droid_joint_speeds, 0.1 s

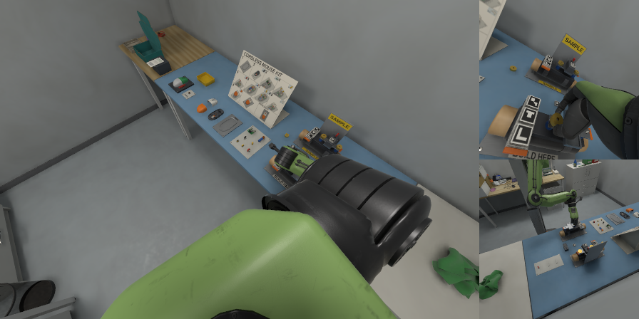R joints -29 41 119 -100 112, 249 -429 133, 0 -2 -100, -8 -100 2, 10, tips 9 30 124, 18 65 126, 7 45 70, -10 42 62. Torso joints 872. Base. Camera 104 -36 809, 40 -26 -88, -54 -84 0

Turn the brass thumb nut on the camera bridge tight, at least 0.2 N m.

[0.00, 0.00, 0.00, 0.00, 0.00, 0.88, -0.006, -0.034, 0.001, 0.007, 0.034, 0.000, 0.000, 0.000, 0.000, 0.000, 0.000, 0.000, 0.000, 0.000, 0.000, 0.00]
